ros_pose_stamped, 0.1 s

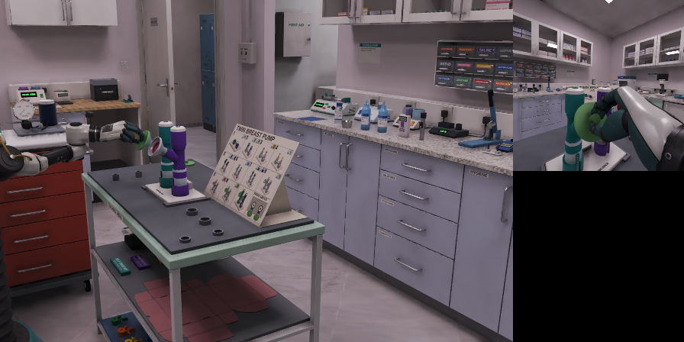R 475 -512 232, 73 -43 -53, 0 -78 63, 15, tips 15 31 125, 25 62 126, 5 61 126, -10 43 56, -22 41 51. Base. Camera -967 -1839 613, 84 48 -26, 49 -87 0
pose: {position: {x: 0.4746, y: -0.5123, z: 0.2321}, orientation: {x: 0.866, y: 0.132, z: 0.374, w: 0.305}}
gripper: {position: 0.0148}
thumb: {thumb_x: 0.0149, thumb_y: 0.0315, thumb_z: 0.1247}
index: {index_x: 0.0250, index_y: 0.0616, index_z: 0.1260}
middle: {middle_x: 0.0054, middle_y: 0.0611, middle_z: 0.1256}
ring: {ring_x: -0.0097, ring_y: 0.0433, ring_z: 0.0557}
little: {little_x: -0.0218, little_y: 0.0414, little_z: 0.0509}
base: {forward: 0.0000, left: 0.0000, turn_left: 0.000}

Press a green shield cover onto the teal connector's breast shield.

pose: {position: {x: 0.4746, y: -0.5121, z: 0.2317}, orientation: {x: 0.867, y: 0.132, z: 0.373, w: 0.304}}
gripper: {position: 0.0274}
thumb: {thumb_x: 0.0149, thumb_y: 0.0235, thumb_z: 0.1237}
index: {index_x: 0.0250, index_y: 0.0716, index_z: 0.1250}
middle: {middle_x: 0.0054, middle_y: 0.0701, middle_z: 0.1246}
ring: {ring_x: -0.0097, ring_y: 0.0423, ring_z: 0.0577}
little: {little_x: -0.0218, little_y: 0.0404, little_z: 0.0519}
base: {forward: 0.0001, left: -0.0001, turn_left: 0.000}
